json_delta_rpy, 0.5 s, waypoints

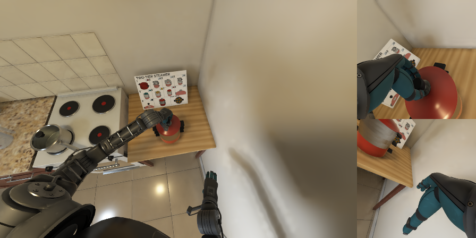R 267 -132 988, 16 -15 -98, 97 20 13, 96, tips 15 -12 123, 21 106 124, 4 106 125, -13 107 122. L 496 236 1053, 0 0 -100, -100 4 0, 31, tips 15 -22 124, 23 -68 126, 7 -68 126, -10 -40 66. Base. Head 25 63. Camera 217 27 1749, 41 19 -89, 43 -90 0

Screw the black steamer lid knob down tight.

{"right": {"position": {"x": 0.0, "y": 0.1, "z": 0.0}, "index": {"index_x": 0.0, "index_y": -0.1, "index_z": 0.0}, "ring": {"ring_x": 0.0, "ring_y": -0.1, "ring_z": 0.0}}, "left": {"position": {"x": -1.4, "y": 0.6, "z": -3.6}, "rotation": {"roll": -0.1, "pitch": 0.1, "yaw": -25.9}, "grip": 0.14, "thumb": {"thumb_x": 1.2, "thumb_y": -21.6, "thumb_z": -5.2}, "index": {"index_x": -0.8, "index_y": 10.2, "index_z": -2.6}, "middle": {"middle_x": -0.6, "middle_y": 10.1, "middle_z": -3.9}, "ring": {"ring_x": 0.0, "ring_y": 0.0, "ring_z": -3.9}}}
